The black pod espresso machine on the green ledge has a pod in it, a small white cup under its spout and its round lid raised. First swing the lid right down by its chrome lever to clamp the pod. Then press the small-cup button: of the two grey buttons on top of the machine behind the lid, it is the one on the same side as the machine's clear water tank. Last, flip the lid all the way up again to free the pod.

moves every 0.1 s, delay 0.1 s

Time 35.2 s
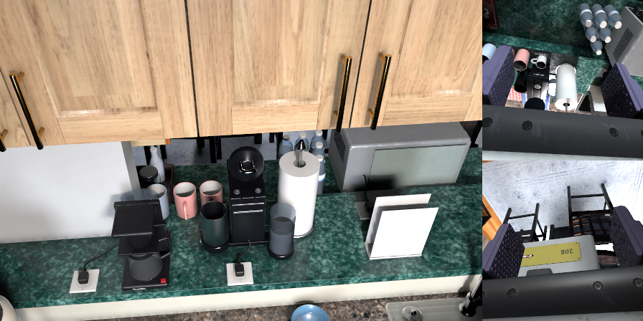C541 R447695661500600500400500492094e366656654 L501672668500600500600500508094e579649682

hold
R500502500 L500502500
R500508500e500508500 L500508500e500508500
R500515500e500516500 L500515500e500516500
R500522500e500522500 L500522500e500521500
R500526500e500523499 L500526500e501523499
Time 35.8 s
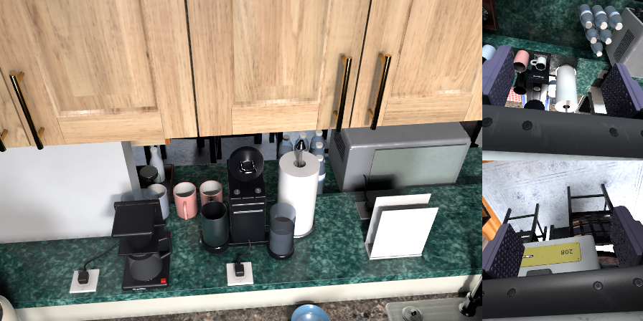C541 R447701660500600500400500492094e366662654 L501678668500600500600500508094e579654682

R500526500e500523499 L500526500e501523499
R500522500e500522499 L500522500e500522499
R500520500e500521500 L500520500e500521500
R500521500e500521500 L500521500e500521500
R500520500e500520500 L500520500e500520500
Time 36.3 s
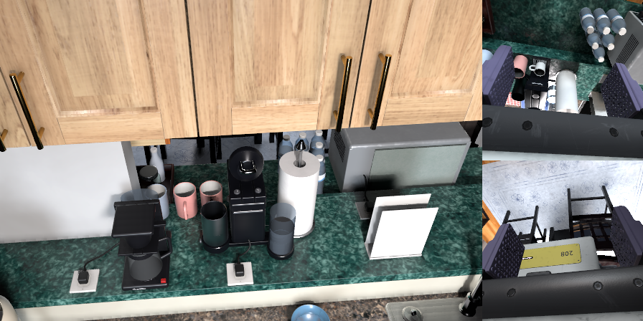C541 R447714661500600500400500492094e366674654 L501691668500600500600500508094e579666682

R500519500e500520500 L500519500e500520500
R500519500e500520500 L500519500e500520500
R500520500e500520500 L500520500e500520500
R500516500e500518501 L500516500e499518501
R500509500e500513502 L500510500e498513502
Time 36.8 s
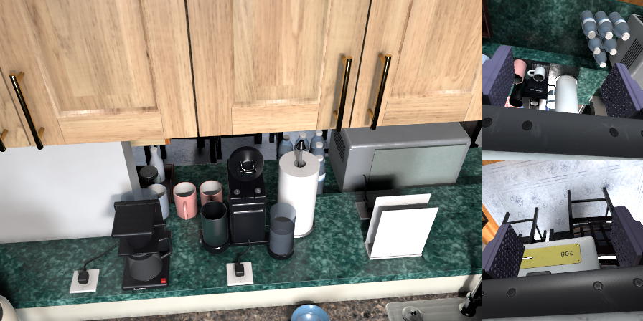C541 R447723660500600500400500492094e366682654 L501700668500600500600500508094e579675682

hold
hold
R500501500 L500500500
hold
hold
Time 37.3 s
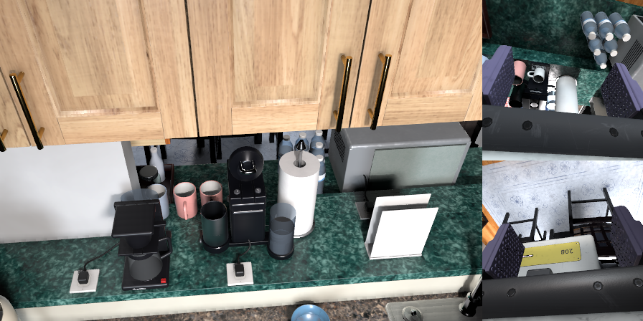C541 R447724661500600500400500492094e366686654 L501701668500600500600500508094e579678682

L503502498498496502500
L507505497496492504500
L510507496494488506500
L512507495493486507500
L513508495493485508500
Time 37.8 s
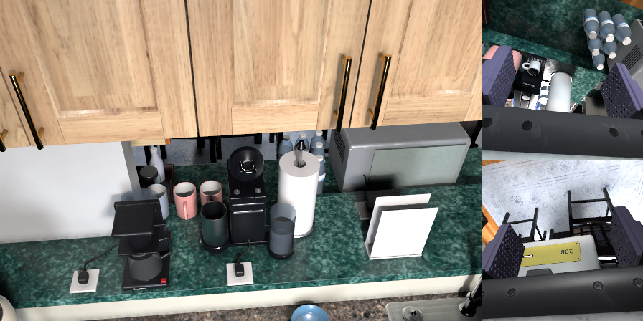C541 R447725661500600500400500492094e366686654 L505704666493599491597509523094e585681686

L513508494493484508500
L513507494492484508500
L513507493492485508500e518510519
L513507493493485508500
L514506492493484508500
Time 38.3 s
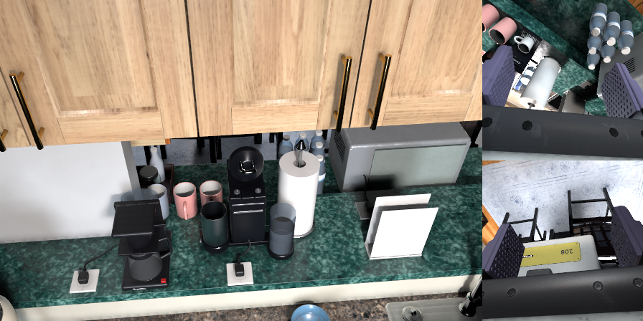C541 R447725661500600500400500492094e366686654 L512708663483595475584528547094e596688695

L514506491493484508500
L514506491493484508500
L515505490493485508500
L515504490493485508500
L515504489493484508500
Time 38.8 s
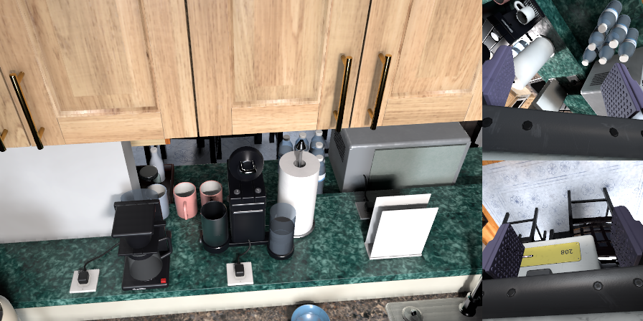C541 R447725661500600500400500492094e366686654 L519711658478589459564545563094e602694701

L516504488493484508500
L517503488494485508500
L517503488494485508500e509512514
L517502487493485509500
L517502487493485509500
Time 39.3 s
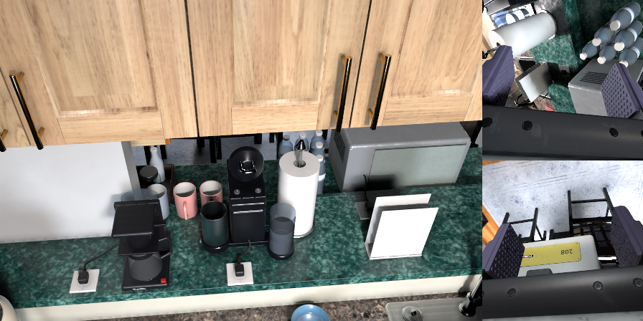C541 R447725661500600500400500492094e366686654 L529712651480578441533562571094e609703709

L518502488493484508500
L518502488493484508500
L518501488493485509500
L518501488494485509500
L519502488494485509500
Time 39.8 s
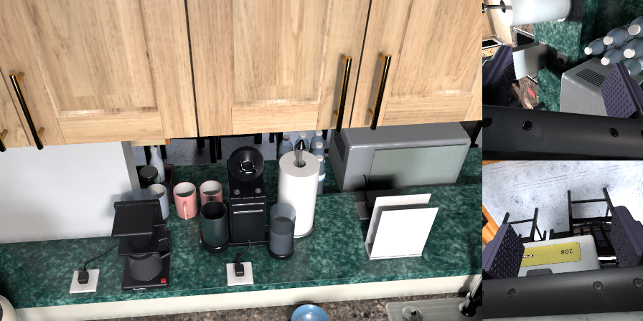C541 R447725661500600500400500492094e366686654 L538713644487568427501573568094e612710713

L520502488493485509500
L520502488493485509500
L520501489493485509500
L520501489493485509500
L520502490493485509500
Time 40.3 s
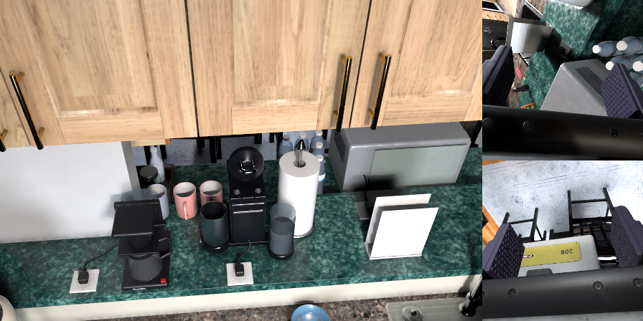C541 R447725661500600500400500492094e366686654 L548714638496558418474578556094e614715716

L521502490493485509500
L521502491492485509500
L521502492492485509500
L522502493492485509500
L522503493492485509500
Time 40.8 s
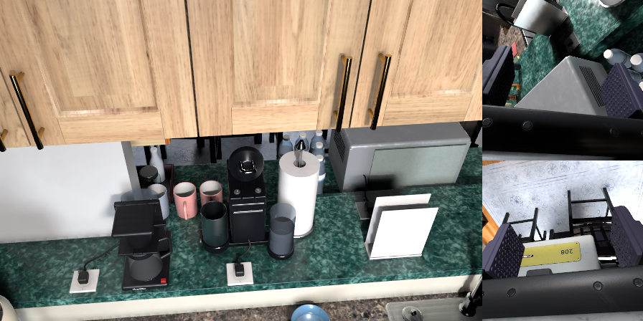C541 R447725661500600500400500492094e366686654 L560715632513545412445577532094e616722720

L522503493492486509500
L521502494492486509500
L521502494492486509500
L522502495492486509500
L523503495492486510500
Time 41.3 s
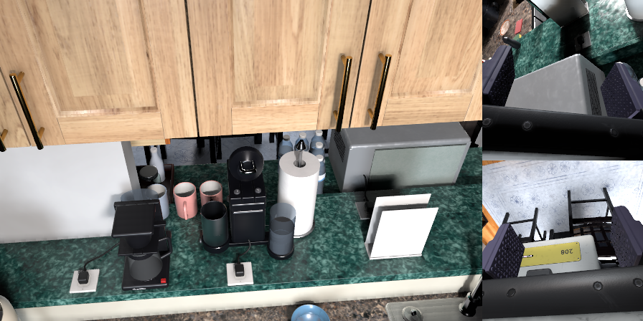C541 R447725661500600500400500492094e366686654 L570717629527537411429570507094e616725721

L522502496491486510500
L522502496491486509500
L522502496491486509500
L523502496491486509500
L523501497491486509500
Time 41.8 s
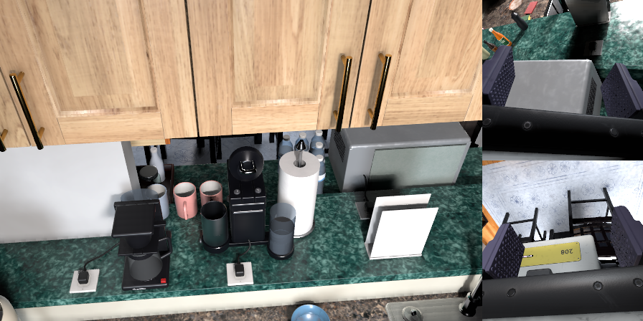C541 R447725661500600500400500492094e366686654 L584718627546528416419552474094e617728722

L523501497491486509500e499497500
L522502497491486509500e500498499
L522501498490486508500e500500498
L523503498491487508500
L523502498490487509500
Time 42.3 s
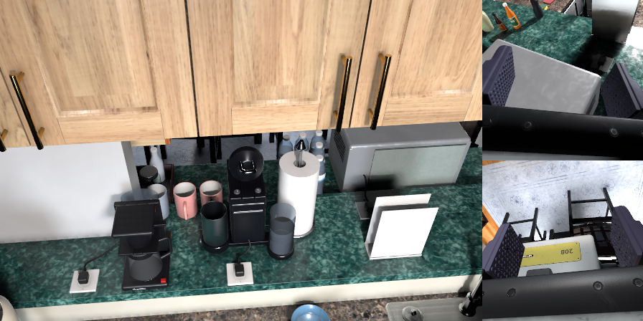C541 R447725661500600500400500492094e366686654 L596719625562524425422532446094e617728722

L523503498490486509500
L522502498490486508500
L522503499490487508500
L522503499490487508500
L519503499492489507500
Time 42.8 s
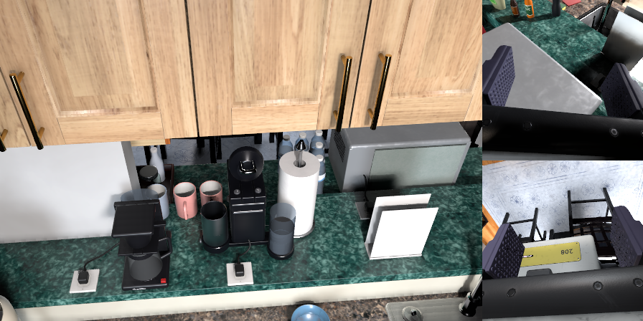C541 R447725661500600500400500492094e366686654 L608720624575522438435508424094e617728720

L514502499494491506500
L508501500496495503500
hold
L500500500500500500500
L500500500
hold
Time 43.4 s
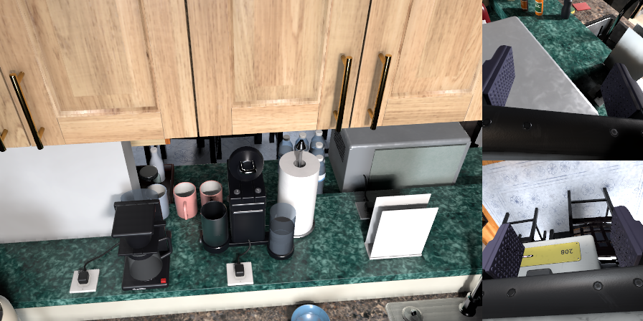C541 R447725661500600500400500492094e366686654 L612721624579522443441500419094e617728719

B500501494
B500503485
B500505473
B500507463
B500509453
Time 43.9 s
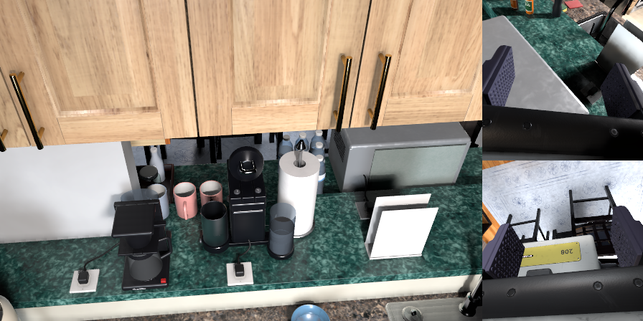C541 R444725662500600500400500499094e362686662 L605721613575522437436500424094e617728708

B499510444
B498512436
B498513430
B498514426
B496515422
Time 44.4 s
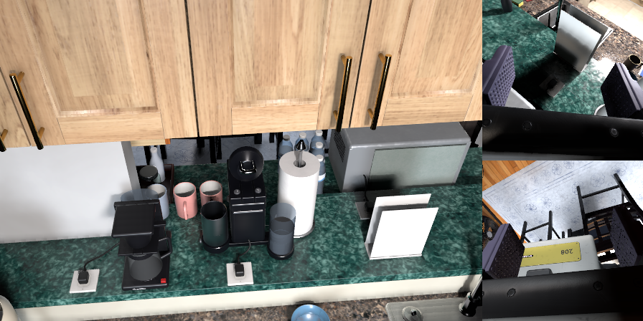C541 R433725670500600500403500523094e354686689 L579721584558522421419500441094e612728673

B495515419
B494515419
B494514421
B493513424
B492512428
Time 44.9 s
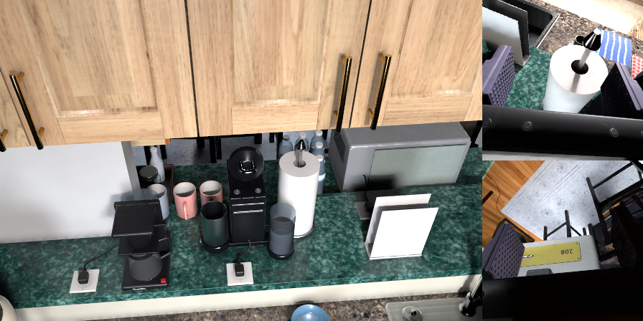C541 R425725684500600500412500548094e353686719 L542721562535523409407500464094e600728643

B493511433
B494509440
B494507449
B494505459
B496504469
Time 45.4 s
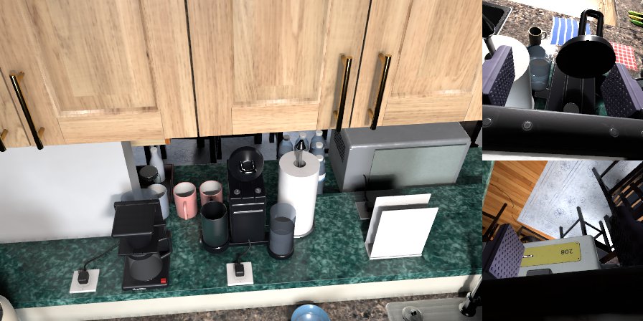C541 R420725698500600500425500567094e359686750 L507721554513523403401500486094e581728617

B498503479
B499501490
hold
hold
hold
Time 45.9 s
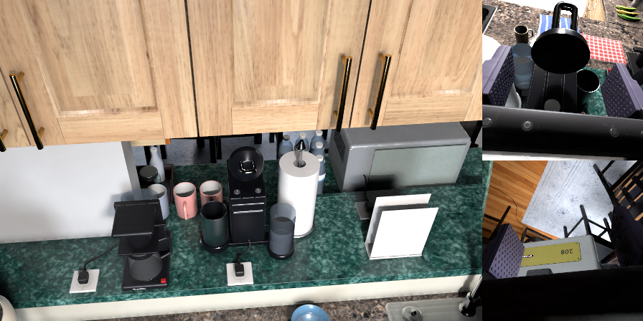C541 R419725701500600500429500570094e361686759 L499721553508522403400500491094e574728612

hold
L500500495501500500497
L500499488503500500490
L500497477506500501500
L501496467509501501480
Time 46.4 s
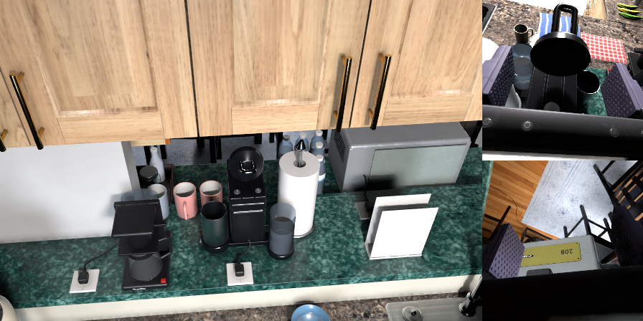C541 R419725702500600500429500570094e361686759 L499720548508527404400500491091e573727611

L501495459511501501500
L501495455513500501486
L502498455514500502500
L502501457515501502500
L503504461516501502500
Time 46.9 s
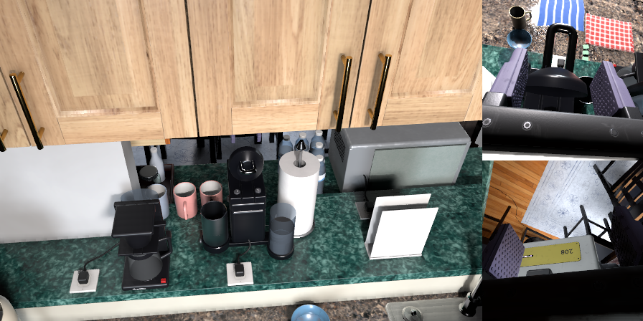C541 R419725701500600500429500570094e361686759 L500719525507550413400500492068e563722606

L502507466517500501500
L502512470517500501500e471487491
L502516474517500502500
L502521481516500502500
L501526487515500501500
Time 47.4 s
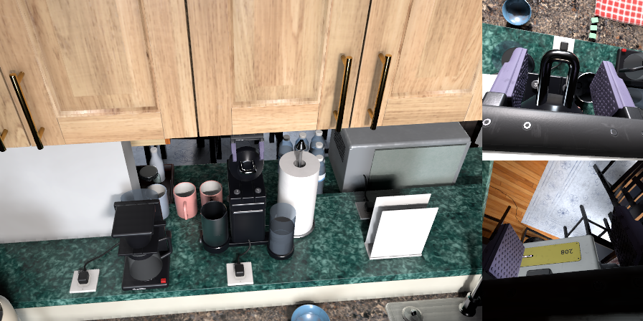C541 R419725701500600500429500570094e361686759 L501726509505574433400500492068e547716601

L501523492512500501500
L500516496508500501500
L500508499
hold
hold
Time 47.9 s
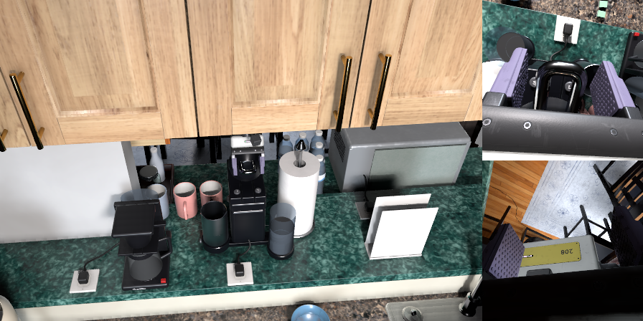C541 R419725701500600500429500570094e361686759 L501734507504582443400500492068e542717600

hold
L500500500500500500479
hold
hold
hold
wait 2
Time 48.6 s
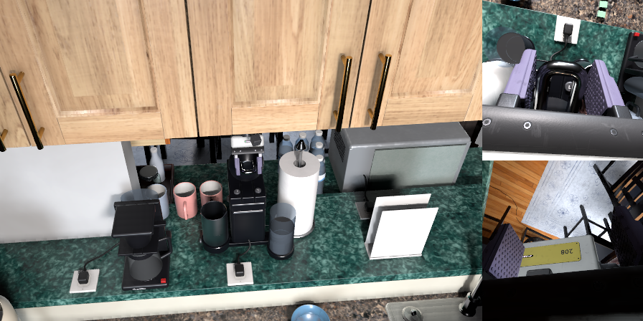C541 R419725701500600500429500570094e361686759 L501734507504582443400500492050e542717600

L500498503499500500500
L500496508496500499497
L499493514493500499500
L499492520491500499500
L498492526489500499500
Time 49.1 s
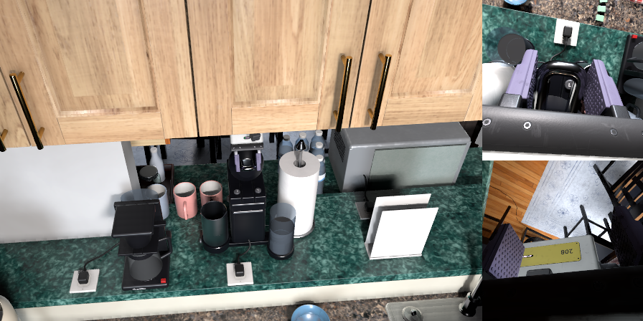C541 R419725701500600500429500570094e361686759 L500732510505578438400500492050e547718601

L498494530487501499500
L498497533486501499500
L497500535485500499500
L497505536485500498500
L497509535485500498500
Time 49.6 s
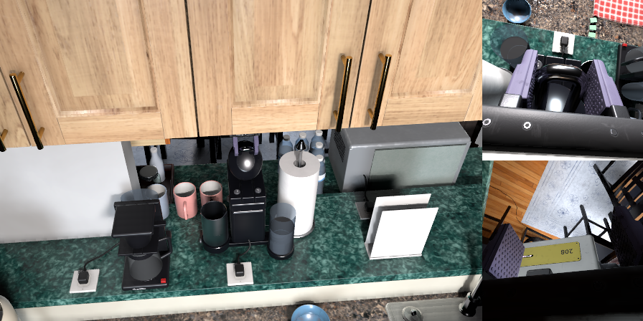C541 R419725701500600500429500570094e361686759 L499730529506557418400500492050e566725607

L498513532485500498500
L498516529485500499500
L498517525486500499500
L499518521488500498500
L499516516491500499500
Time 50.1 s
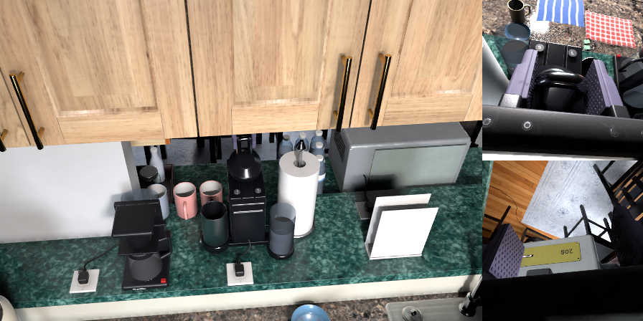C541 R419725701500600500429500570094e361686759 L498737544507532406400500492050e573731611

L499514512493500499500
L500510508495500499518
L500506504
hold
hold
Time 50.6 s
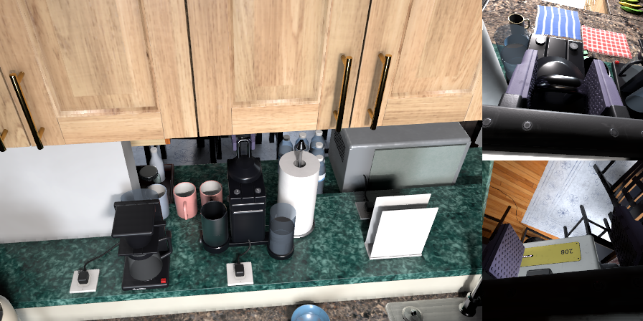C541 R419725701500600500429500570094e361686759 L498742549507523403400500492056e574733611

L500500500500500500500
hold
hold
hold
hold
L500495499503500500500
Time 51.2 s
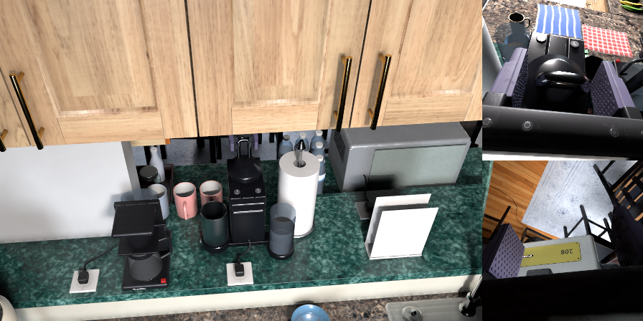C541 R419725701500600500429500570094e361686759 L498742549507523403400500492068e574733611

L500489497507500501500
L500481494513500501500
L501478491517500501484e495485498
L503481488518500502500e493485497
L504487484518500502460
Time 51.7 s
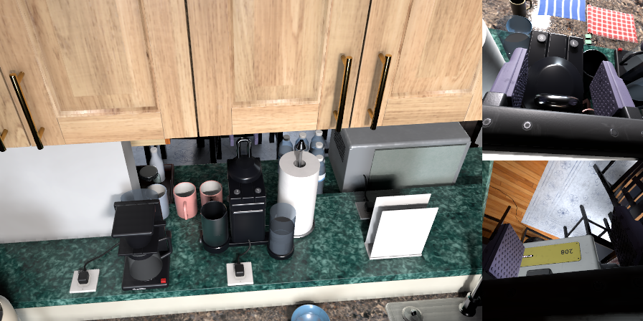C541 R419725701500600500429500570094e361686759 L498734545507545411400500492067e572728610

L505496481518500501460
L507501477518500502460
L510509472518500502465
L512516467517500502468
L514522462515500501500
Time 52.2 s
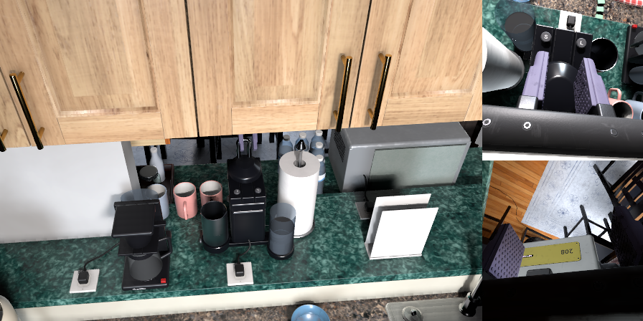C541 R419725701500600500429500570094e362686759 L502736532505572431400500492021e566724607

L515526460514500501479
L514528465512500501500
L511529473509500501500
L507531484506500500500
L503531493
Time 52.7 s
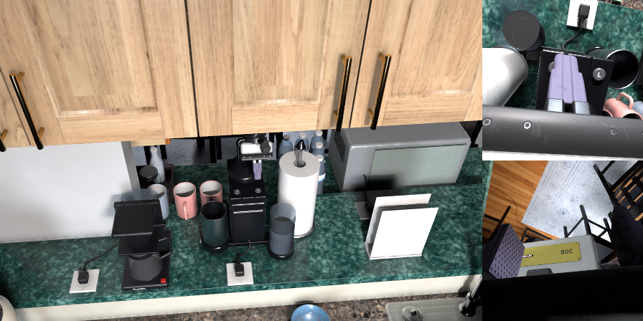C541 R419725701500600500429500570094e362686759 L508751515504585447400500492000e557725603

L501526498
L501519499
L500513500
L500510500
L500506500
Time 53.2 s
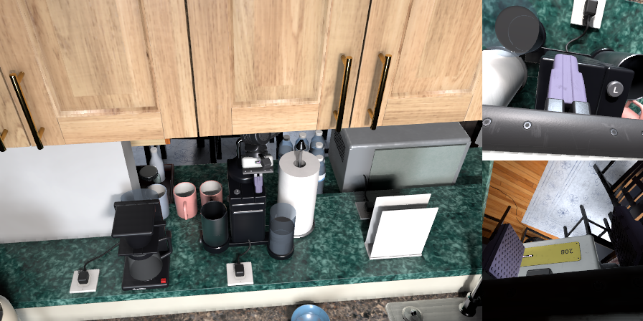C541 R419725701500600500429500570094e362686759 L508760515504585447400500492000e557728603

hold
hold
L500497500e499495500
L500490501500500500540
L499477502500500500540
L498466505498500500540
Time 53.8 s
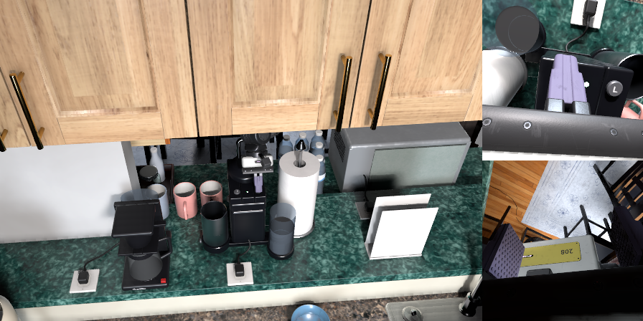C541 R419725702500600500429500570094e361686759 L509757515504585447400500492000e557726603

L493462515494500500540
L489465526490500499540
L486470534487500499540
L484472537485500499540
L486477536484500498534
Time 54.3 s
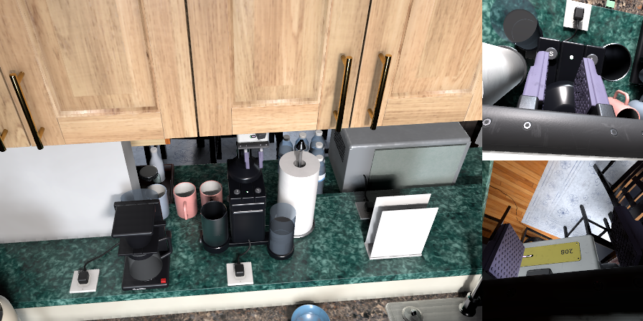C541 R419725701500600500429500570094e361686759 L504741525505577436400500493034e563724606

L488483534484500498500
L491491530484500499500
L493497525483500499500
L495504520483500498500
L497510517483500498500
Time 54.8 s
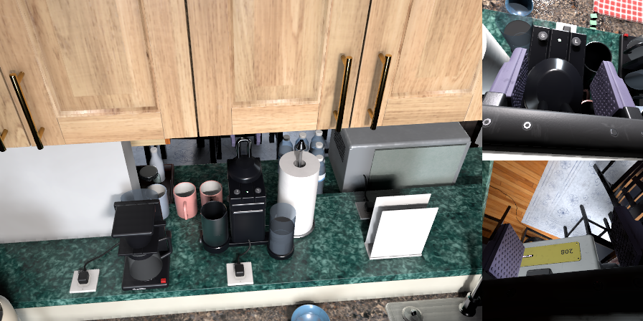C541 R419725701500600500429500570094e361686759 L499733542506554416400500493068e570727609

L498517513483500499500
L499520509483500499500
L499518506487500499500
L499513504491500499500
L500507502495500499500
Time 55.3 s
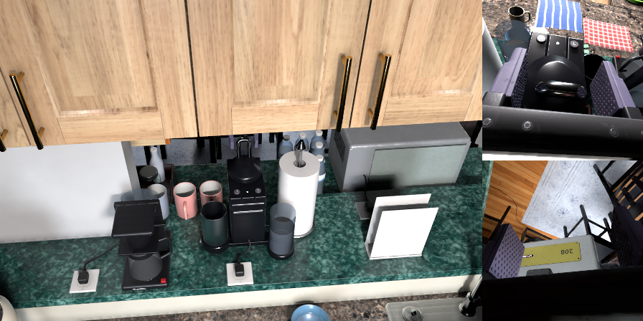C541 R419725702500600500429500570094e361686759 L498741549507527404400500493068e574732611

hold
hold
hold
hold
hold
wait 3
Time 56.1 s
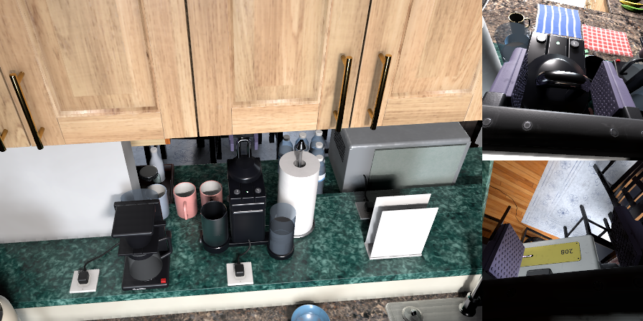C541 R419725701500600500429500570094e361686759 L498742549507523403400500493068e574733611

hold
hold
hold
hold
hold
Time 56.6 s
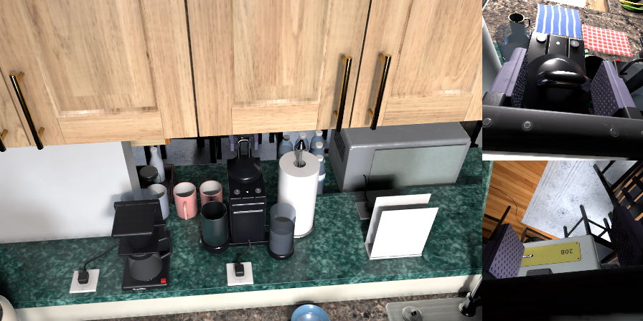C541 R419725701500600500429500570094e361686759 L498742549507523403400500493068e574733611

hold
hold
hold
hold
hold
